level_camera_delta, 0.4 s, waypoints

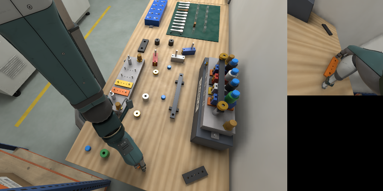R -57 511 60, -2 100 -1, 59 0 -81, 65, tips 15 -8 124, 15 101 125, 6 43 74. Base. Camera 524, -4 86 50, 100 5 0

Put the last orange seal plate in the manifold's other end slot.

R500500500500500500493t501504500i500494500m500500500 B500500500
